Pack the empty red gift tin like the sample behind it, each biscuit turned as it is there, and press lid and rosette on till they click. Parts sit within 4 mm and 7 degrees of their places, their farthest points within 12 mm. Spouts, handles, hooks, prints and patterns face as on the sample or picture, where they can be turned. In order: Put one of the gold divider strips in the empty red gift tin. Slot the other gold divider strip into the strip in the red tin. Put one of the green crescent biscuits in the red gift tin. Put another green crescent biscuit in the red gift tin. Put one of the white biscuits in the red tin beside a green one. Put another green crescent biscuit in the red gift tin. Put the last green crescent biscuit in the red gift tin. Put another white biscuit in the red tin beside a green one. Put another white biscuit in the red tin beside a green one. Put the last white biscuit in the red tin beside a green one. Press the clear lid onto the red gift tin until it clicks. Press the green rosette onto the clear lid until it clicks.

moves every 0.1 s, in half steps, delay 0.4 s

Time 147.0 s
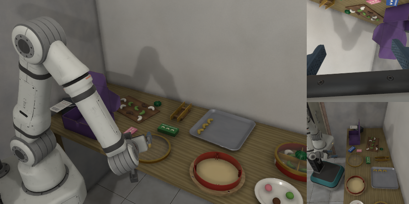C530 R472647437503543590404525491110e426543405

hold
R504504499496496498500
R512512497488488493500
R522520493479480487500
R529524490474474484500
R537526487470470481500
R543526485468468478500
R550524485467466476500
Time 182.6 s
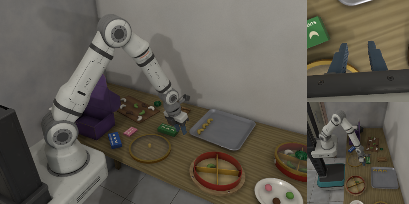C530 R519690506526596514569492428033e459556474

R426508608503484505500
R426508608502486506500
R425508607495486511500
R423512603487484513500
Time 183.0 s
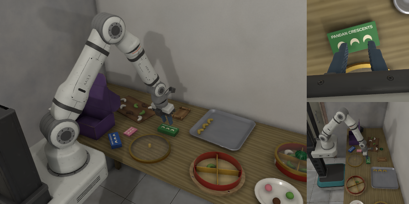C530 R504691528522596519576495436033e452557485

R427512598481484518500
R432512588476486519500
R444512570478490517500
R458510548482494512500
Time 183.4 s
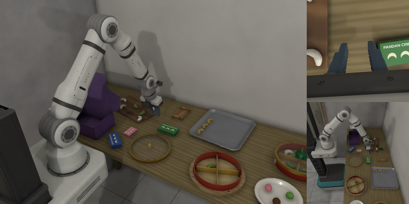C530 R489693551515597518583498444033e446562498

R480504524490496507500
R493500507
hold
hold
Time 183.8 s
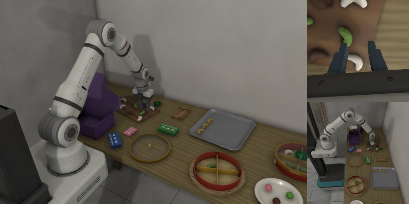C530 R477696566503600505587500451033e443569508

hold
hold
R503500501
hold
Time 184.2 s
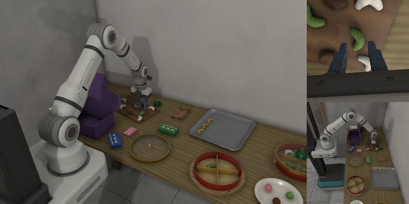C530 R474697569500600501588500453033e443572511

hold
hold
hold
R501500497498498501500
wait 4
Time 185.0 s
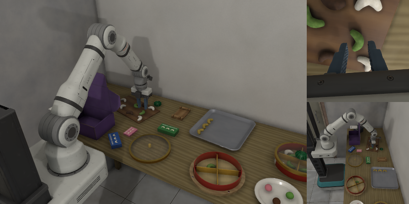C530 R474697569500600501588500453033e443572511

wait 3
R497514499
R497528499502502499500
R499534498
R502526499
R500524500
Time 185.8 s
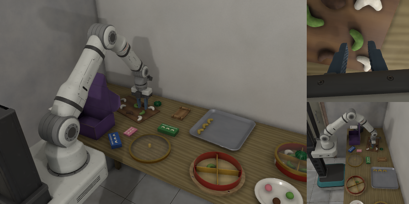C530 R474697569500600500588500453033e443573511

R501522502
R500514500
hold
hold
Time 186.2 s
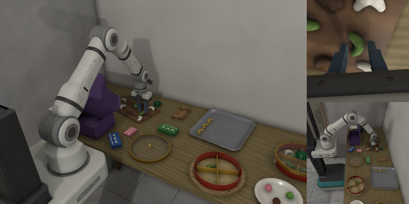C530 R474704569500600501588500453033e444576513

R500498500500500500497
hold
hold
hold
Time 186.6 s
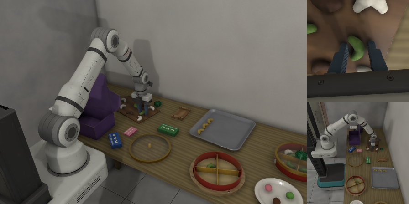C530 R474706569500600501588500453033e445577514

R500500500500500500497
hold
R500500500500500500497
hold
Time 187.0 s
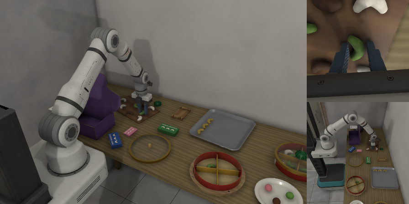C530 R474705569500600501588500453030e445577514

R500500500500500500497
hold
hold
hold
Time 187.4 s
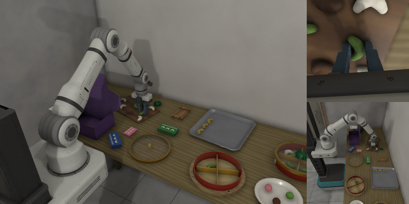C530 R474706569500600501588500453024e445577514

R499476498
R502454496
R513444484507502495500
R526454468514504493500
R545462442521508488500
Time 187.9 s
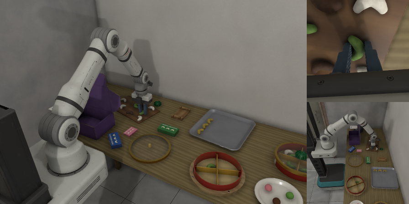C530 R474704569500600500588500453022e444576514

R562470421525510483500
R573478404521512481500
R575484398516512482500
R576490395510512486500
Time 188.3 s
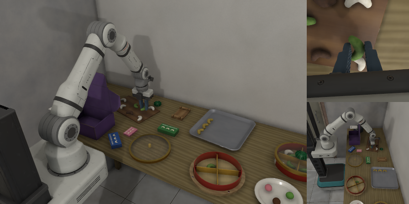C530 R478695565504600507587500451022e444569508

R577494392503512491500
R575496390498512494500
R575498390497512495500
R574500389495512496500
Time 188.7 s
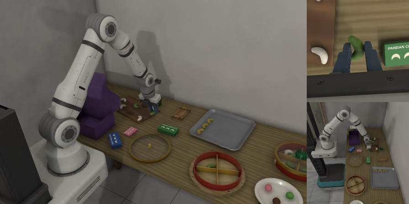C530 R495691542518596521582497443022e449558490

R574500389493512497500
R575500390493512497500
R575500390495512496500
R574502389497512495500
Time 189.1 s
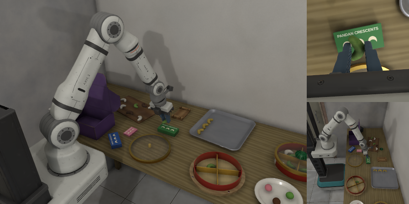C530 R510690519523596518577493436022e456556479

R574504389497512495500
R574504389495514496500
R575504390495514496500
R573504390494512499500
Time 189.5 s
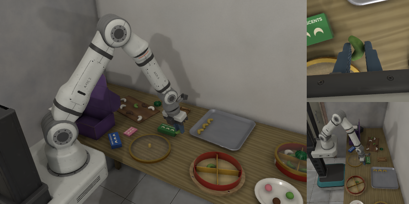C530 R524690499526595514572490431022e461556471

R573506390493512505500
R570508389492512513500
R567510392493512522500
R562510395495510528500
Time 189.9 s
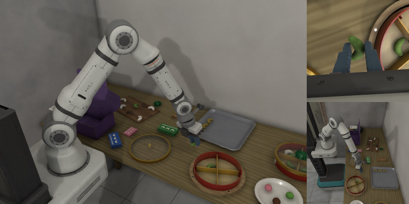C530 R541691474530595508564486424022e471560457

R557510403497510531500
R545508424498508528500
R530508445497506521500
R514504471498502511500
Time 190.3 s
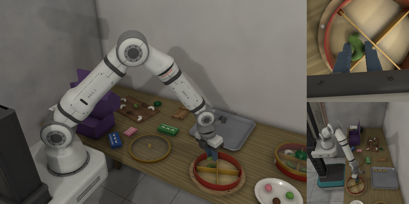C530 R555693451516599502559492420022e481568446

R505502489
hold
hold
hold
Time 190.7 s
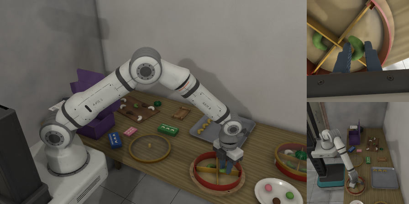C530 R562695439501600500556500417022e488577441

hold
R501498502
hold
R501500502
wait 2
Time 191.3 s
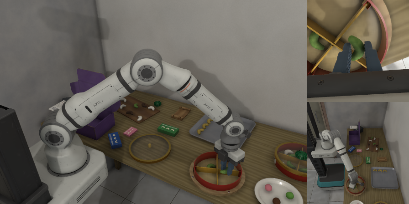C530 R562695439500600500557500418022e489578440

R497520499500496500500
R496538501500494500500
R496546501
R498540501
R500532500
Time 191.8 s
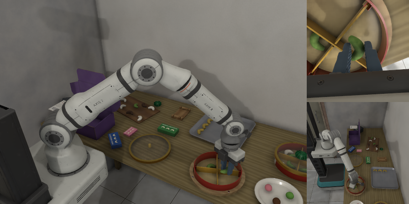C530 R562695439500600500557500418022e489579440

R500524500502500499507
R500512500
hold
R500500500
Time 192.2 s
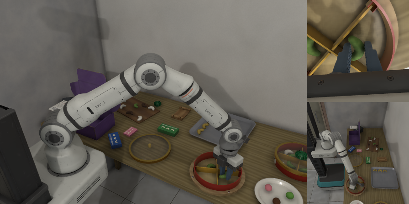C530 R561704439500600500559500419022e492583440

R500496500
R500472500
R498446501
R496440505
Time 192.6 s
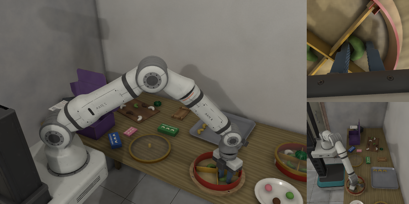C530 R561706439501600501559500419029e493584440

R490450514499498496500
R482462537499498488500
R472468562500498483500
R465478587503498479500
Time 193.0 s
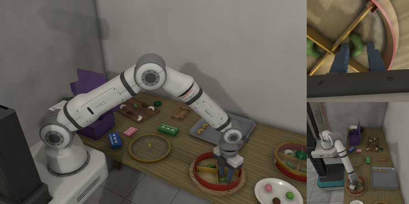C530 R561699439501600500559500419029e489579441

R466486599503498476500
R463490598506498477500
R459492596506498481500
R452494600509498484500
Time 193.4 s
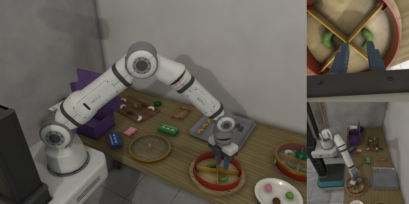C530 R557692449510599501560494420029e481569447

R446496609510496486529
R441496613510496490500
R438498612510496493500
R437500610509496499500
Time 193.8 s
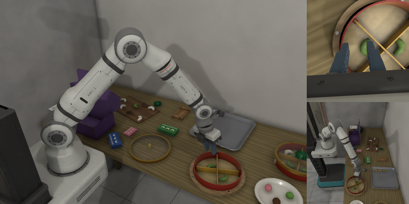C530 R549690469525597504559488421029e473562456

R433500611508494504500
R432500609507494507500
R429502609506496505500
R428502607506496505500
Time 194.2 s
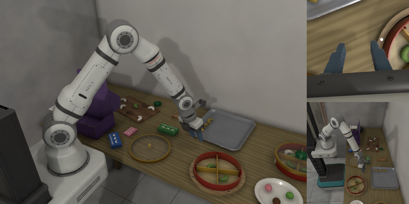C530 R537689492532594512561489421050e466558467

R428502607506496505500
R427502606507496507500
R425504607509494506500
R424504605508494504500
